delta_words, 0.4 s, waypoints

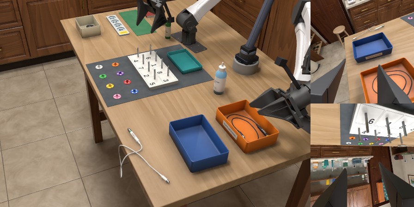R -35 671 1320, -60 52 -61, 75 9 -66, 75. L 296 656 798, -84 48 -25, -4 40 91, 75. Camera 809, 0 63 78, 100 -1 0

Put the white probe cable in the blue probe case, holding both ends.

R left 4 up 7 near 65 tipaway 2 ccw 7 tipright 2 close 7 L left 40 up 18 near 24 tipnear 16 cw 17 tipright 6 close 7
